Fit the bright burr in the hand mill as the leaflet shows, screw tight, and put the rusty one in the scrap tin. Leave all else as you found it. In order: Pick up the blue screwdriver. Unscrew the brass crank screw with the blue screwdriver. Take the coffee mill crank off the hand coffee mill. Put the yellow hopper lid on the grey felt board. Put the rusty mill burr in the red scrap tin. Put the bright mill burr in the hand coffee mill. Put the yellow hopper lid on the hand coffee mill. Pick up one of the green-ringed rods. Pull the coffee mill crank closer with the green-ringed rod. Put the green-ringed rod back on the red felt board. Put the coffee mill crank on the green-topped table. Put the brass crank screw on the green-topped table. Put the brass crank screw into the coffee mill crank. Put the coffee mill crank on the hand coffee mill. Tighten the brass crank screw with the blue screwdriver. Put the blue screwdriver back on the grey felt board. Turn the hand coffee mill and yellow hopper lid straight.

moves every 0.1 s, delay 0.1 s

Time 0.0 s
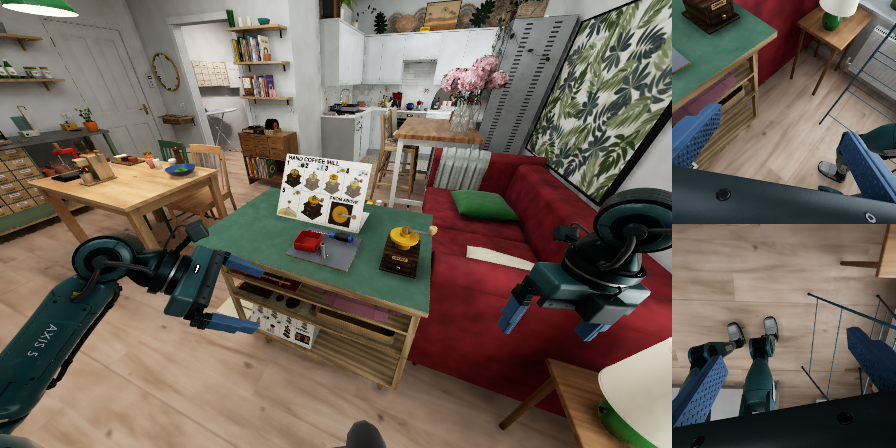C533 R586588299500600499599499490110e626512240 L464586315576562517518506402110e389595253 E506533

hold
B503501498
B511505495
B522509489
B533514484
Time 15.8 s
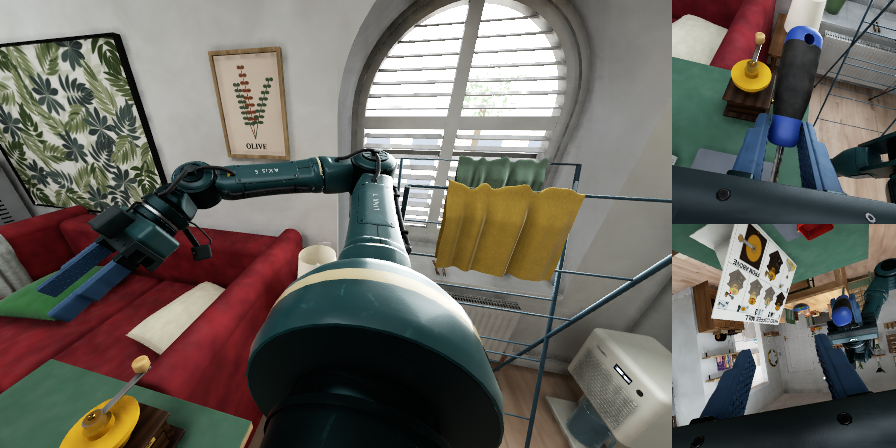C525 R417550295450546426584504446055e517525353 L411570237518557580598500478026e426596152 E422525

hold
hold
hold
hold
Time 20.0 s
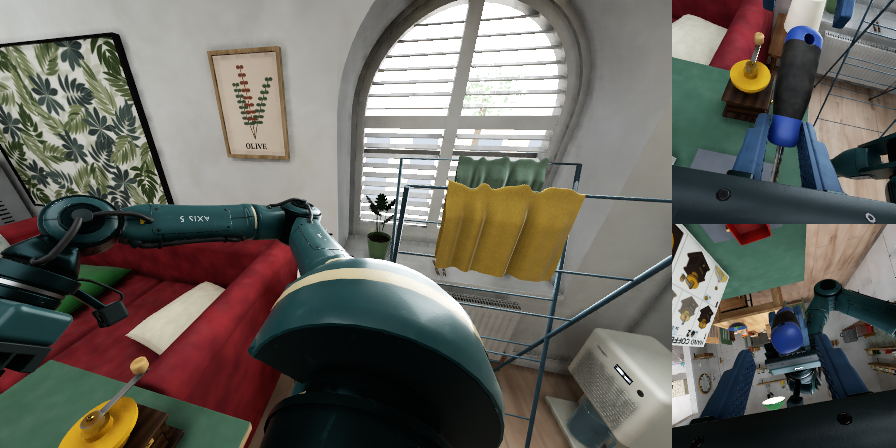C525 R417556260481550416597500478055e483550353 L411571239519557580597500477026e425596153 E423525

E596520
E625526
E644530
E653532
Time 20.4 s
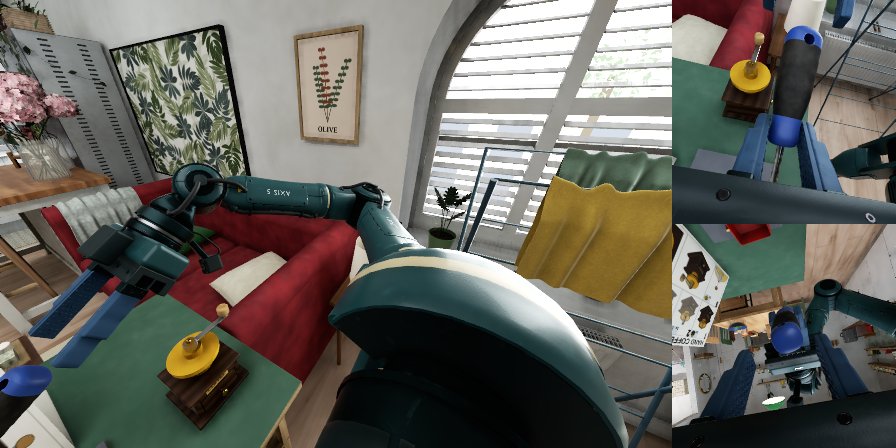C530 R438554290449550430581500441055e535548349 L425568273549557566580500440026e403594189 E446530

E650531
E636528
E611523
E578517
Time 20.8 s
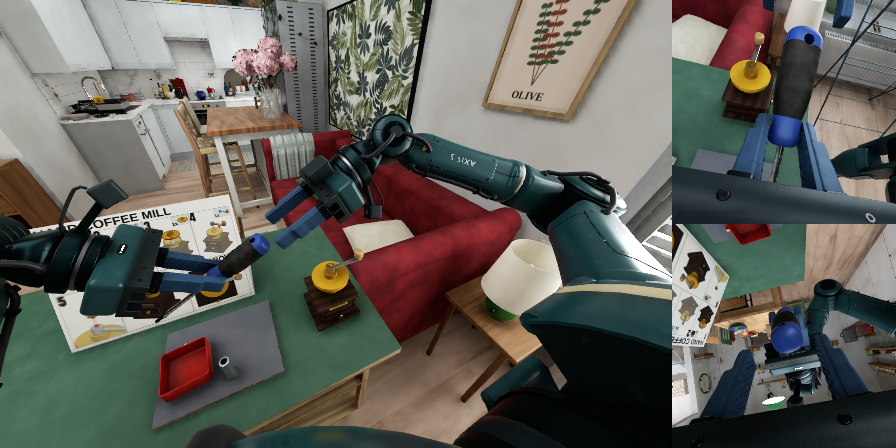C538 R489551314418550473531500405055e602544306 L468565308578557525530500405026e401591252 E482537

hold
hold
hold
hold
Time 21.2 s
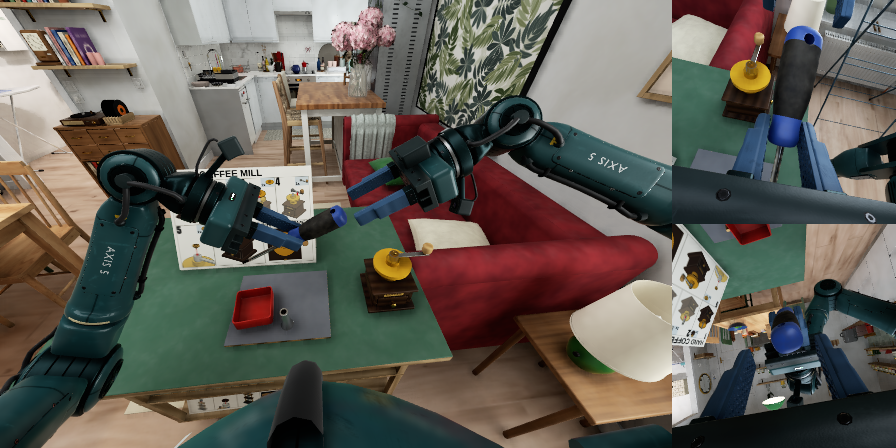C540 R507549315414550490511500401055e617543284 L486564314582557509510500401026e409590272 E494540

hold
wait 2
R496502499
R492505498
R485510497500500501500
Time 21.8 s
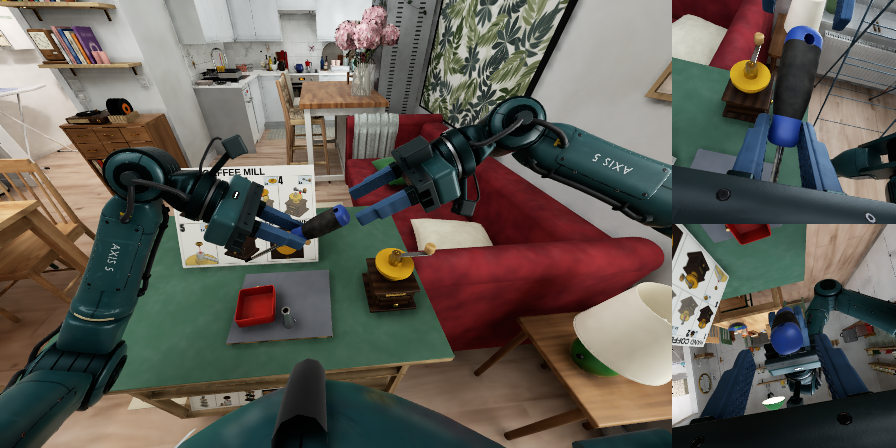C540 R506550315414550490511500401055e617543285 L486564314582557508510500401026e409590273 E494540

R481512496
R479513496
R479513497
R480512497
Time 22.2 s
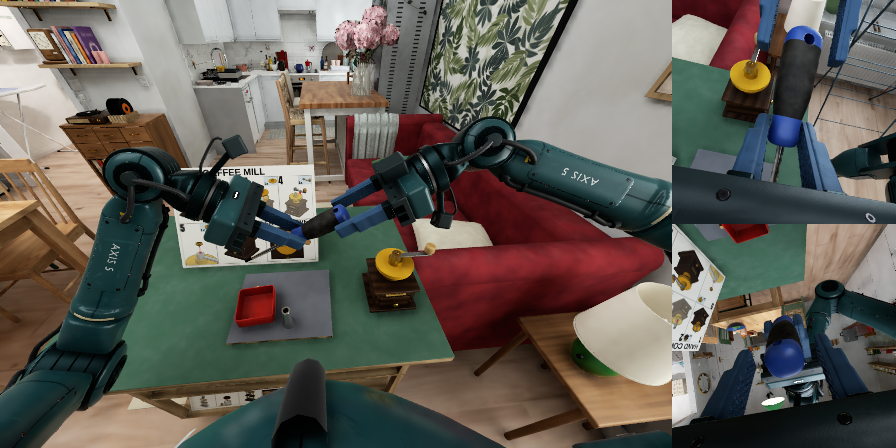C540 R498556313414549490511500401055e612545289 L486564314582557508510500401026e409590273 E494540

R481511498
R485508499
R490506499
R495503499
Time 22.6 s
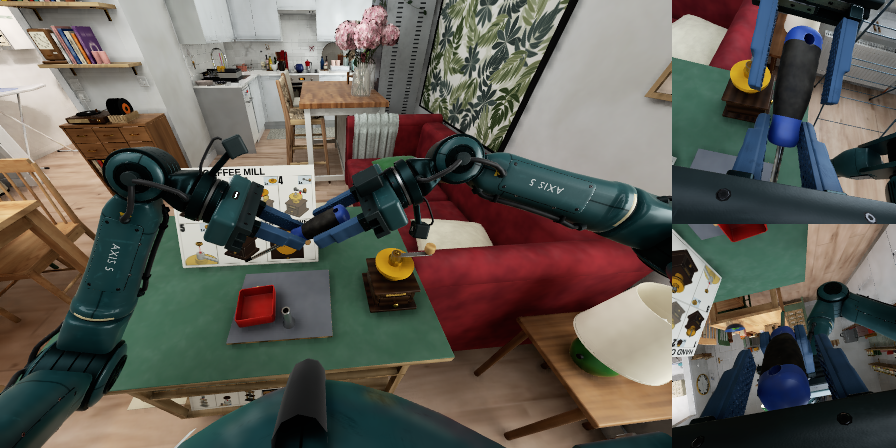C540 R491559313414549490511500401055e608547293 L486564314582557508510500401026e409589273 E494540

hold
hold
R500500500500500500460
R500500500500500500460
R500500500500500500460
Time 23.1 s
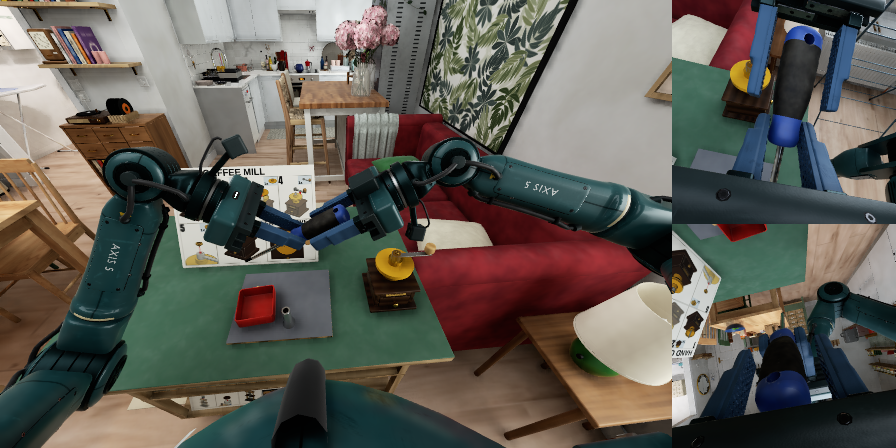C540 R491560312414549490511500401050e608547293 L486564314582557508510500401026e409589273 E494540

R500500500500500500460
R500500500500500500463
hold
hold
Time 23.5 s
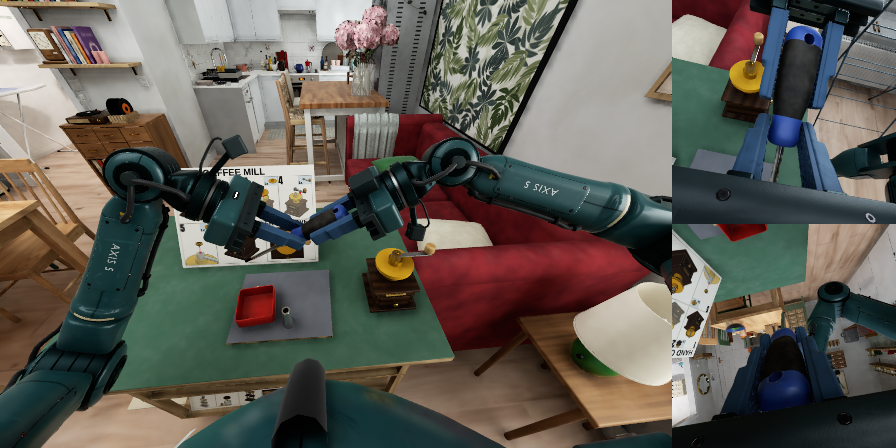C540 R491560313414549491511500401033e608547293 L486564313582557508510500400026e409590273 E494540

hold
L500500500500500500524
hold
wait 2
L500500500
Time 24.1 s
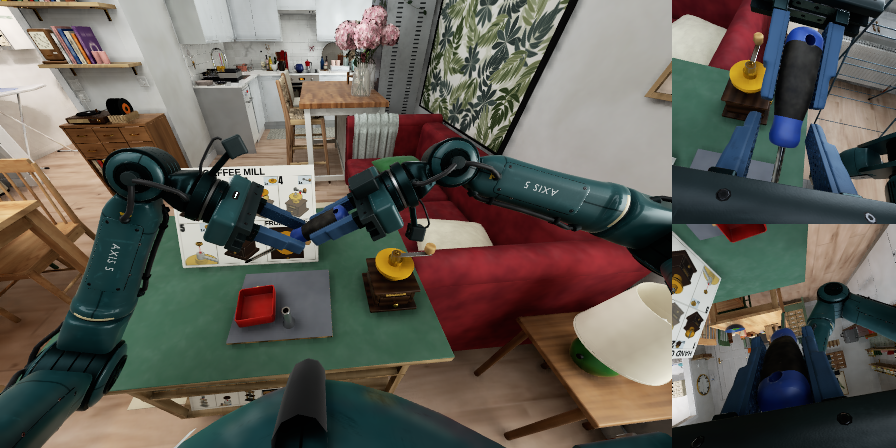C540 R491560312414549490511500401033e608547293 L486564314582557508510500400050e409589273 E494540

hold
L498498500
L495494500
L489488499
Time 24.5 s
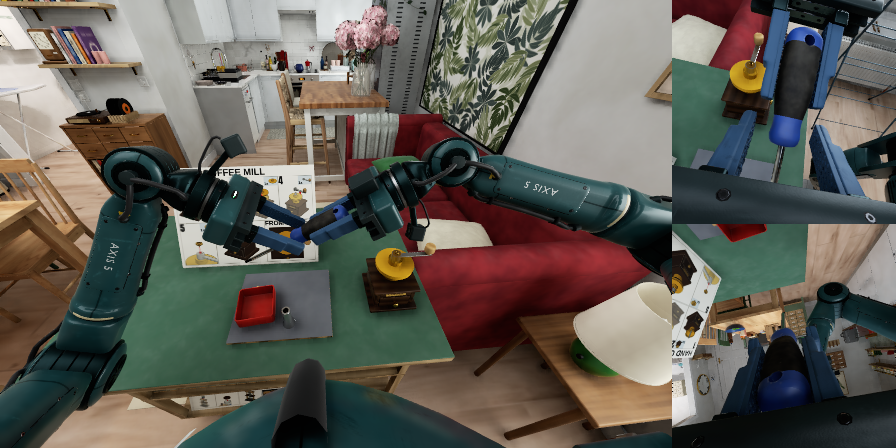C540 R491560312414549490511500401033e608547293 L485562314582557508510500400050e409589273 E494540

L483481498
R501499501499501500500 L479477498
R503499502498503499500 L479477498
R507498505497506496500 L483482498
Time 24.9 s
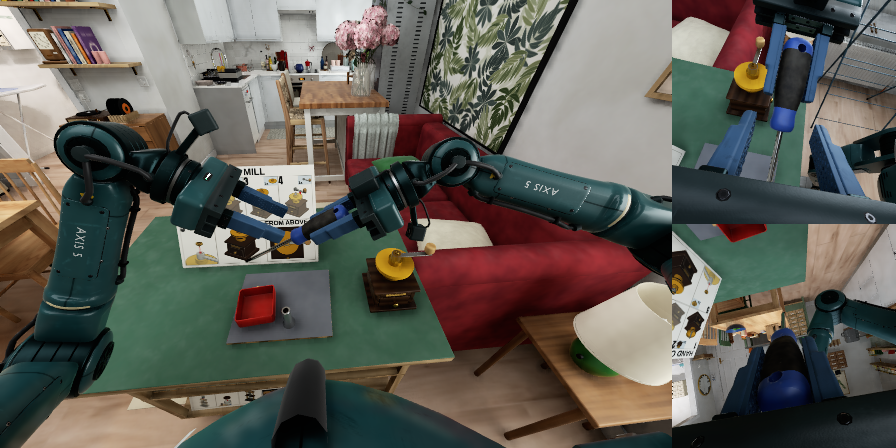C540 R491560313414550491509499400033e608546293 L477554313582557508510500400050e405584275 E494540

R510497507495509493500 L488487498
R513496508494512492500 L496493499500499501500e492491502
R515496509493514491500e505480495 L504498499500498502500e491490502
R516496509492514490500 L516503498499497504490e498491506
